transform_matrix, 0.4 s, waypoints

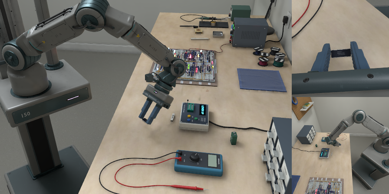R 469 298 81, 4 -64 -77, -100 -7 1, 35. Camera 1233 -214 771, -70 47 -54, 57 82 -2
matrix: 0.055 -0.998 0.039 0.469 -0.768 -0.068 -0.637 0.298 0.638 0.005 -0.770 0.081; gripper: 0.035

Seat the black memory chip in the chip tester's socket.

matrix: 0.389 -0.865 0.318 0.466 -0.667 -0.502 -0.550 0.336 0.636 0.002 -0.772 0.098; gripper: 0.030
